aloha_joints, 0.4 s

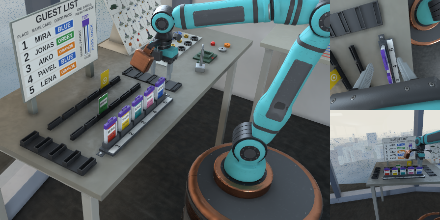R joints -16 -19 122 0 77 -69, 437 106 912, 0 0 -100, -100 9 0, 60. Camera -102 1331 1666, 32 -76 -57, -91 -42 6
[-0.274, -0.339, 2.138, 0.000, 1.341, -1.210, 0.55]

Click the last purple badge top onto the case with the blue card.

[-0.294, -0.380, 2.031, 0.000, 1.489, -1.190, 0.55]
